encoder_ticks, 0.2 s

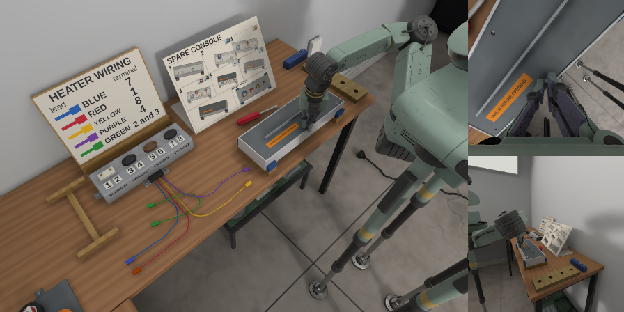R joints 52 109 -69 140 -63 88 127, 488 113 105, 0 0 -100, -61 -80 0, 5. Torso joints 619. Base. Camera -41 705 960, 51 -28 -81, -51 -86 -2
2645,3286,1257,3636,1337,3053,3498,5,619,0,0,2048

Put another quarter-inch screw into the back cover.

2653,3317,1246,3631,1348,3025,3722,0,618,0,0,2048
